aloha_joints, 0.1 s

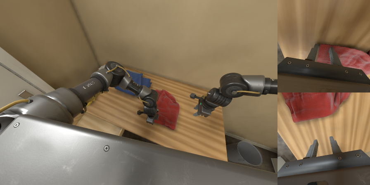R joints 96 44 -124 121 -61 -15 82, 433 -308 952, 7 -1 -100, 98 -17 7, 39. L joints 71 -4 -119 94 -53 -24 84, 364 -45 817, 4 -18 -98, 99 -16 7, 38. Torso joints 851. Base. Head 12 56. Camera 120 14 1535, 55 12 -83, 21 -98 0
[1.237, -0.061, -2.069, 1.643, -0.923, -0.420, 1.466, 0.34, 1.678, 0.764, -2.164, 2.104, -1.064, -0.254, 1.439, 0.36, 0.851, 0.000, 0.000, 0.000, 0.209, 0.979]

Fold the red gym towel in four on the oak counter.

[1.233, -0.062, -2.071, 1.636, -0.919, -0.420, 1.460, 0.34, 1.678, 0.764, -2.164, 2.103, -1.064, -0.253, 1.439, 0.36, 0.851, 0.000, 0.000, -0.001, 0.211, 0.976]
